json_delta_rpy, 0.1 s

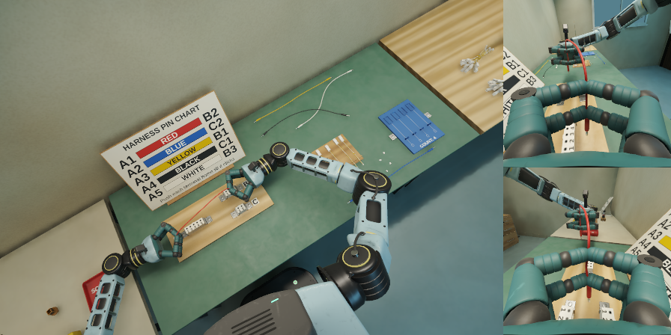R 473 -67 160, -8 100 -3, 99 8 9, 0, tips 19 -4 109, 19 6 110, -19 5 109, -19 -5 109. L 433 118 160, -10 -99 -3, -99 10 -9, 0, tips 19 4 109, 19 -6 109, -19 -5 109, -19 5 109. Base. Camera 127 -75 1056, 39 -11 -92, -52 -85 -12

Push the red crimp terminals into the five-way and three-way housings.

{"right": {"position": {"x": 5.5, "y": -1.0, "z": -7.7}, "rotation": {"roll": 0.8, "pitch": 0.4, "yaw": -0.6}}, "left": {"position": {"x": 4.3, "y": -0.2, "z": -7.9}, "rotation": {"roll": -0.6, "pitch": 0.3, "yaw": 0.0}}}
